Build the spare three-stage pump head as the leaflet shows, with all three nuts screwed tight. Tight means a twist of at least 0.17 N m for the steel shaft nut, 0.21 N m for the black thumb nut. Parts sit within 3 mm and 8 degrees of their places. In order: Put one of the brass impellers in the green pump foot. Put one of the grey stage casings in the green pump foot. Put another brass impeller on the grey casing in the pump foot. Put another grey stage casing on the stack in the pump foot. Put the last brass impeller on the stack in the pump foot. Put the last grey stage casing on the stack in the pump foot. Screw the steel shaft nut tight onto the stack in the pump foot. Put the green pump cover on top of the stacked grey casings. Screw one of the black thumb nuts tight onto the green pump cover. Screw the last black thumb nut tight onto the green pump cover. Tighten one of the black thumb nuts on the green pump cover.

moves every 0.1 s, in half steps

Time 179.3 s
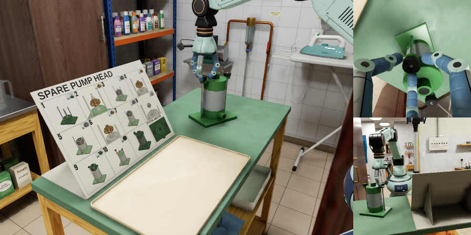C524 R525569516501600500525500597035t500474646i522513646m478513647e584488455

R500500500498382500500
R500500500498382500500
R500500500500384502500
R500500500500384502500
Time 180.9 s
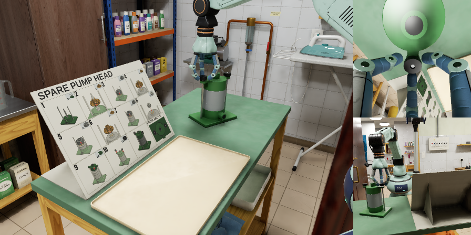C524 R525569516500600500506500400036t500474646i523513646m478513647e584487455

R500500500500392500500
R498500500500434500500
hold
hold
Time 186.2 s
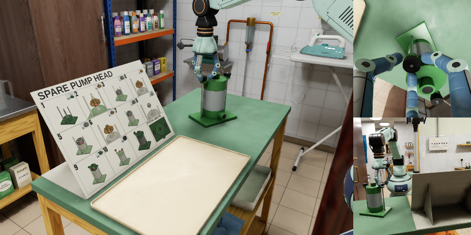C524 R525569516500600500545500589036t500474647i522512647m478513647e584488455

R500502500498382500500
R500500500498386500500
R500500500500384500500
R500500500500384502500
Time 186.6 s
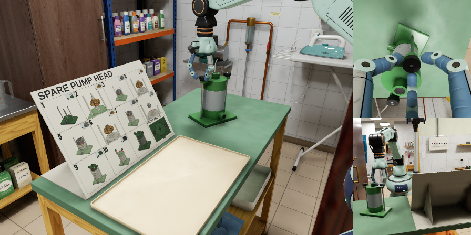C524 R525569516501600500449500586036t500474647i522512647m478513647e584488455

R500500500500386502500
R500500500500384500500
R500500500500382500500
R500500500500382500500
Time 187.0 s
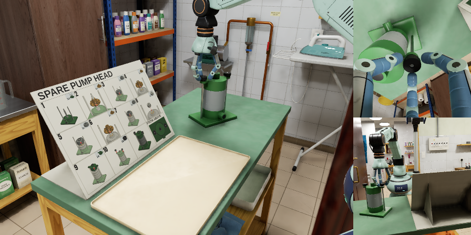C524 R525569516500600501401500515036t500474647i522512647m478513647e584487455

R500500500500384500500
R500500500500384500500
R500500500500384500500
R500500500500382500500
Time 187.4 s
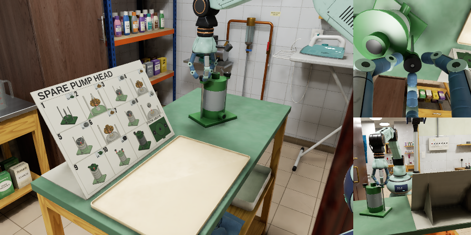C524 R525569516500600501427500432036t500474647i522512647m478513647e584487455

R500500500500384500500
R500500500500382500500
R500500500500382500500
R500500500500384500500
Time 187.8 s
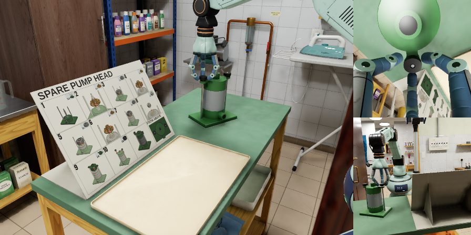C524 R525569516500600500496500400036t500474647i522512647m478513647e584487455

R500500500500392500500
R500500500500434500500
R500500500500478500500
hold
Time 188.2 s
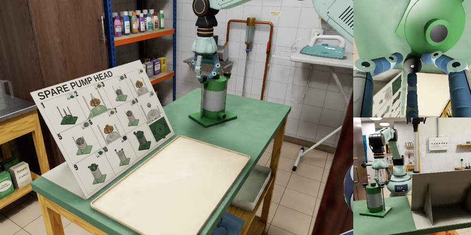C524 R525569516500600500555500417036t500474647i522512647m478513647e584488455

hold
R500500500500502500500t500505500i495498500m505497500
R500502500500506500500
R500502500500512500500t500505500i495497500m506497500
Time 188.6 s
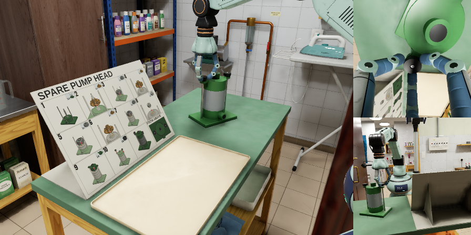C524 R525569516500600500552500415028t500478647i519511647m481511647e584488455

R500500500500524500500t500505500i498499500m506497499
R500500500500560500500t500501500i498499499m503498499
R500500500500598500500t500506497i491496496m508494496
R502500500500614500500t500510495i485493492m513490492
